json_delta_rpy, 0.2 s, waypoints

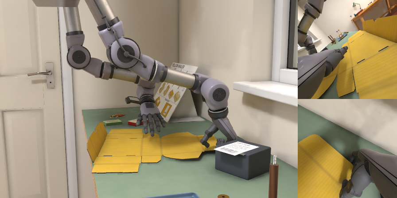R 488 -199 810, -39 21 -89, 91 -2 -41, 24, tips 15 18 108, 23 73 109, 5 43 74, -11 40 66, -27 38 59. L 317 70 810, -3 -21 -98, 9 97 -21, 17, tips 56 -104 74, 29 -134 105, 5 -138 116, -20 -142 100, -44 -122 85. Base. Camera 3 -1272 1180, 23 96 -16, 97 -24 -1

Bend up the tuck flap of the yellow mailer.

{"right": {"position": {"x": 0.5, "y": -0.4, "z": -0.4}, "grip": 0.26, "thumb": {"thumb_x": -0.5, "thumb_y": -0.3, "thumb_z": 0.1}, "index": {"index_x": 0.0, "index_y": 1.0, "index_z": 0.0}, "middle": {"middle_x": 0.0, "middle_y": 0.4, "middle_z": 0.5}, "ring": {"ring_x": 0.0, "ring_y": 0.7, "ring_z": 0.1}, "little": {"little_x": 0.1, "little_y": 0.0, "little_z": -0.7}}, "left": {"position": {"x": 50.8, "y": -4.2, "z": -0.1}, "rotation": {"roll": 1.7, "pitch": -0.5, "yaw": 8.5}, "grip": 0.27, "thumb": {"thumb_x": 0.0, "thumb_y": -0.3, "thumb_z": 0.1}, "index": {"index_x": 1.0, "index_y": -8.0, "index_z": -8.0}, "middle": {"middle_x": 0.0, "middle_y": -11.6, "middle_z": -9.2}, "ring": {"ring_x": -0.7, "ring_y": -2.3, "ring_z": -2.8}, "little": {"little_x": 0.5, "little_y": -0.2, "little_z": -0.2}}, "base": {"forward": 0.2, "left": -0.1, "turn_left": 0.0}}
